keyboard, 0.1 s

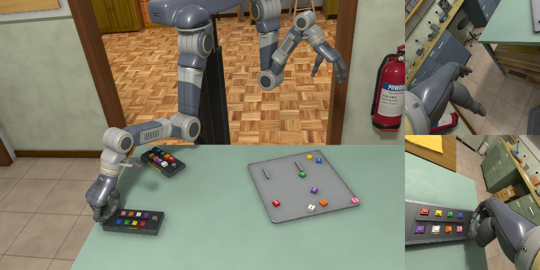R -372 751 733, 0 100 0, -61 0 -79, 2, tips 15 34 106, 19 59 108, 7 44 66, -10 40 59, -21 40 53. L 419 637 1274, 0 100 0, -73 0 69, 96, tips 15 12 123, 21 -106 124, 4 -106 125, -13 -107 122, -28 -104 102. Base. Camera 775, -7 55 83, 99 12 0

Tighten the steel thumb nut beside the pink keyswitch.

R> e2 x2
